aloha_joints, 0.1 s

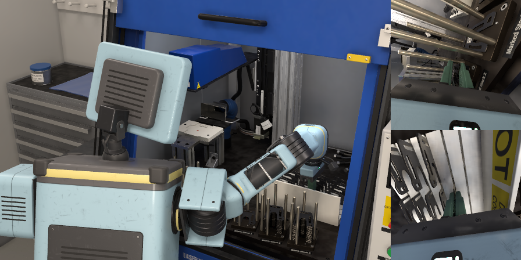R joints -46 138 30 51 -49 70 -76, 582 -541 54, -2 -4 -100, -93 38 0, 2. L joints 97 -1 -106 105 -4 -81 15, 476 -158 58, 86 -41 -29, -30 3 -95, 16. Torso joints 446. Base. Camera -1190 -467 1083, 90 17 -41, 18 -98 -2
[1.691, -0.011, -1.856, 1.831, -0.063, -1.417, 0.258, 0.15, -0.810, 2.401, 0.520, 0.883, -0.856, 1.221, -1.324, 0.02, 0.446, 0.000, 0.000, 0.000]

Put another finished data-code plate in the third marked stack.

[1.689, -0.020, -1.855, 1.831, -0.062, -1.425, 0.254, 0.15, -0.797, 2.400, 0.518, 0.886, -0.857, 1.231, -1.323, 0.00, 0.446, 0.000, 0.000, 0.000]
